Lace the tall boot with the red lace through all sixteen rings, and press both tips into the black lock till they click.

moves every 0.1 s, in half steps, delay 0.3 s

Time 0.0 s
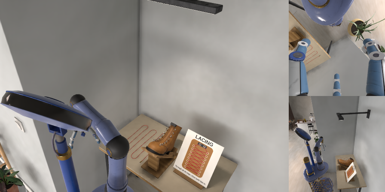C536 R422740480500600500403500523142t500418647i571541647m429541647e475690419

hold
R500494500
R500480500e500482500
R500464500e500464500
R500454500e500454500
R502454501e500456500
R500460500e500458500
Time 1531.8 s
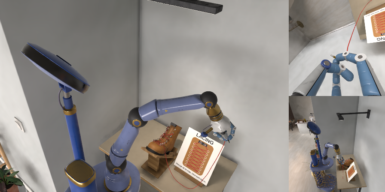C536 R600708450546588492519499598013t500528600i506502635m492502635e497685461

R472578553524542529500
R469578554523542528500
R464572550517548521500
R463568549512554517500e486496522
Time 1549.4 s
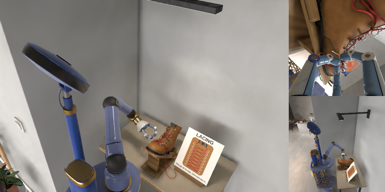C536 R521799542567539437531408476010t500503624i516509632m485509633e454718529

Rt500508492
R503500499t500507492
R506500496498506504500t500507492
R511502494497514507500t500507492
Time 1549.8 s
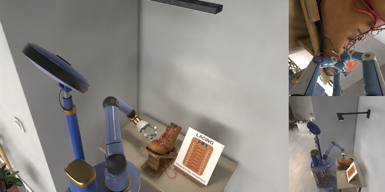C536 R521799542567539437531408476017t500514616i516509632m485509633e454718529

R517504492496518509500t500506492
R518504490496520509500t500506492
R514504489t500505493
R510504487
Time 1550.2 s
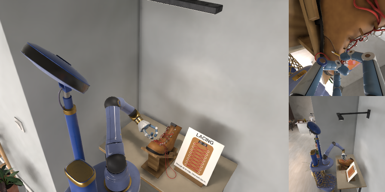C536 R523800541560540431533409475022t500522606i516509632m485509633e458720531

R506502492
hold
Rt500501501
hold
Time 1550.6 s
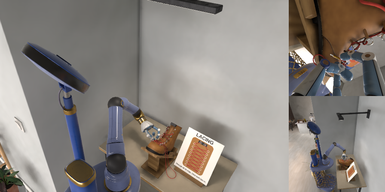C536 R525800539555541428533409474026t500527599i516509632m485509633e461721531

hold
R501500498t500499499
R501502498t500499499
R502502496
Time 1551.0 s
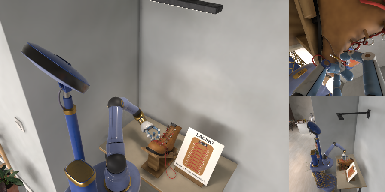C536 R525801539555541428533409474026t500528600i516509632m485509633e461721531

Rt500500498
R503500497t500500499
hold
R503502499t500500501
R502502496
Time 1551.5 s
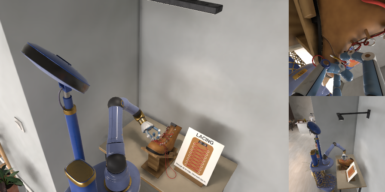C536 R525801538555541428533409474026t500527598i516509632m485509633e461721531

Rt500501502
R500500500
Rt500500498
Rt500499499
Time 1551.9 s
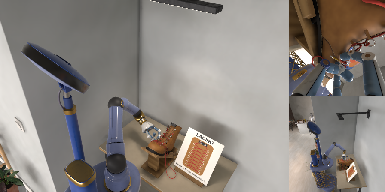C536 R526801538555541428533409474025t500527599i516509632m486509632e461721531

hold
Rt500499499
Rt500500499
hold
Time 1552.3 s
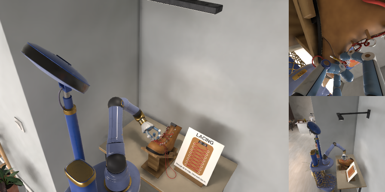C536 R526801538555541428533409474025t500527599i516509632m485509633e461721532

Rt500500501
Rt500500502
Rt500501502
hold
Rt500500498
Rt500499499
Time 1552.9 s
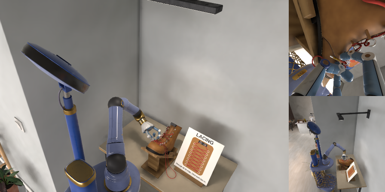C536 R526801538555541428533409474025t500527599i516509632m485509633e461721532

Rt500499499
Rt500499499
Rt500500499
Rt500501500
hold
Rt500501502
Rt500500502
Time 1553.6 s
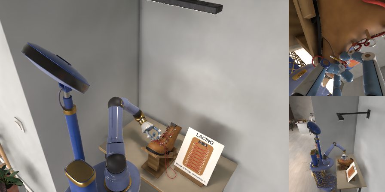C536 R526801538555541428533409474025t500527598i516509632m485509633e461721532

hold
Rt500499499
Rt500499499
Rt500499499
Rt500500498
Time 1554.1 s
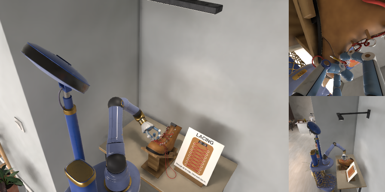C536 R526801538555541428533409474026t500528600i516509632m485509633e461721532

Rt500500499
hold
Rt500500501
Rt500501502
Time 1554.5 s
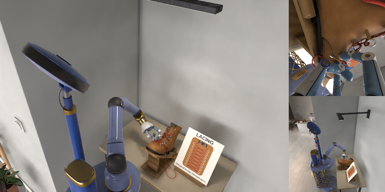C536 R526801538555541428533409474025t500527598i516509632m485509633e461721532

Rt500501502
hold
R501498498500502500500t500499498
R501498498499504502500t500499499
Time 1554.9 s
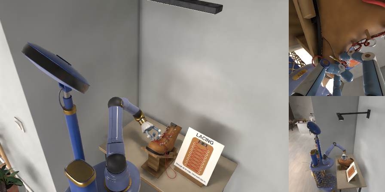C536 R526801538555541428533409474026t500527599i516509632m485509633e461721532

R503500499498506504500t500499499
R503500499497508503500t500500499
R501500498497508501500t500500499
Rt500501500
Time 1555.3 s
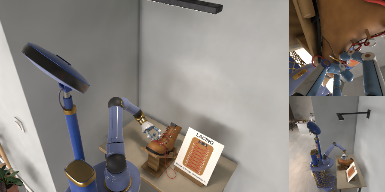C536 R526801538554541426533409474025t500527598i516509632m485509633e462721532

Rt500500501
Rt500500502
Rt500500502
hold
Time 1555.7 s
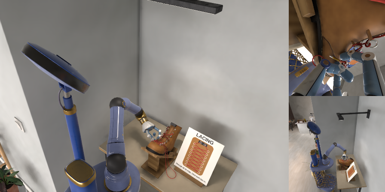C536 R526801538550541424533409474025t500527598i516508632m485509633e463722533

R501500498499502502500t500500498
R501500498499504502500t500499499
R503500499499506502500t500499499
R503500499497506501500t500500499
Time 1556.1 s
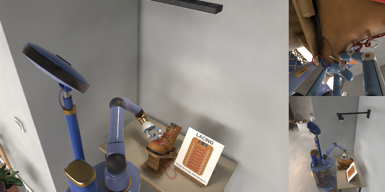C536 R526801538550541424533409474025t500527600i516508632m485509633e464723533

R502500496497506501500
Rt500501500i500501501
hold
Rt500500502
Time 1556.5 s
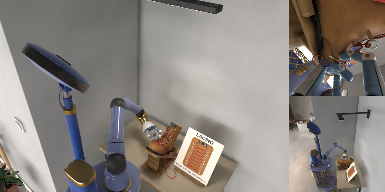C536 R526801538547540421533409474025t500527598i515508632m485509633e465724533

Rt500500502
Ri496499501m503498501
Rt500500498
Rt500499499i496499501m504498501
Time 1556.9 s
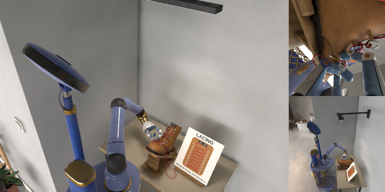C536 R526801538547540421533409474025t500527599i515508632m485509633e465724534

Rt500499499i496499501m504497499
R502502496t500500499i496500501m505497498
Ri495500501m505497498
Ri495500501m505497498
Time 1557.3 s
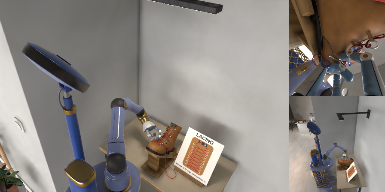C536 R526801538547540421533409474020t500527599i513506633m489507634e465724534

Rt500500501i495500501m505497498
Rt500500502i495500500m505497498
Rt500501502m506498497
Ri497500499
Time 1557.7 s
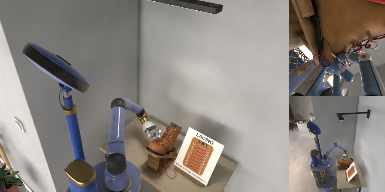C536 R526801538547540421533409474015t500527598i510506634m492503633e465724534

Rt500500498m505500496
Rt500499499i497500500
Rm505500497
R499500497t500499499
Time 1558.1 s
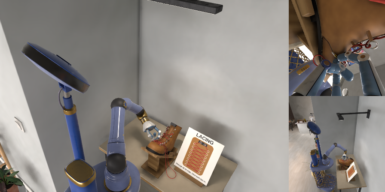C536 R526801538546540421533409474015t500528599i509505633m493502633e465724534

R498498499t500500499i498500500
R499494502m505500497
R498492505t500501501
R497490507t500501502
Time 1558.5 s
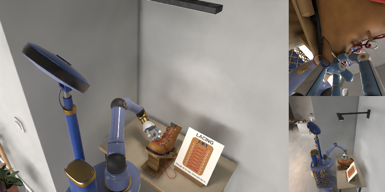C536 R525801538546540421533409474014t500527597i509505634m493502633e465724534

R497490507
R498494505
Rt500499499i498499500
hold
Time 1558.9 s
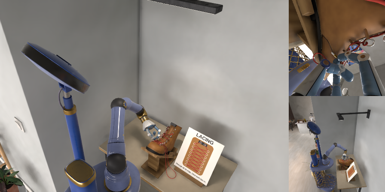C536 R525799539546540421533409474015t500528599i510505634m493502633e465724533

hold
Rt500500499i496498500m504499500
Ri495498499m506498497
Rm504499498
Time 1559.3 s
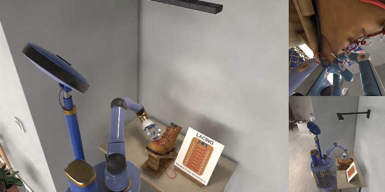C536 R525799540546540421533409474014t500527598i510505635m493503633e465724533

Rt500500501m503499497
Rt500500502
hold
hold
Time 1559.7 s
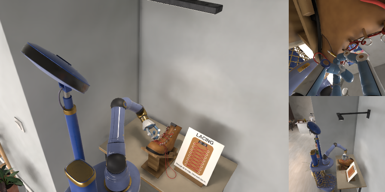C536 R525799540546540421533409474011t500527598i508504635m495501632e465724533

Rt500500498
Rt500499498
hold
hold
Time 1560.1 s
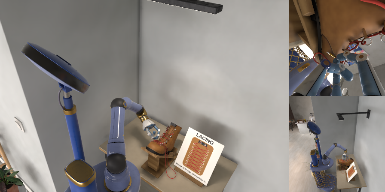C536 R525799540546540421533409474011t500527599i508504635m495501632e465724533

R497502503499496497500t500477528i499501497m498503500
R492506507501492494500t500462534i504503497m493506500
R491510511501490492500t500459530i507505498m490507501
R493508510500490491500t500473514
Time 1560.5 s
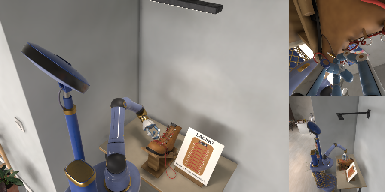C536 R525799540547539421533409474009t500523603i508504635m495501632e464724534

R495504506
Rt500496501
hold
hold
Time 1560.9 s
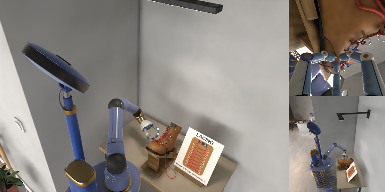C536 R523800542554536424529407476018t500483633i515508633m485508633e461726534

hold
Rt500504503
Rt500504504
Rt500508498
Rt500510495
Rt500510495
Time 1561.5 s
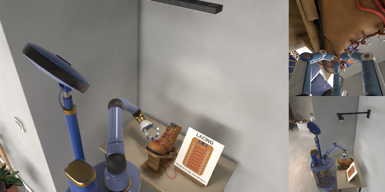C536 R523801542554537424529407476017t500485635i515508633m485508633e461726534

Rt500510494
Rt500509494
Rt500509494
Rt500509493
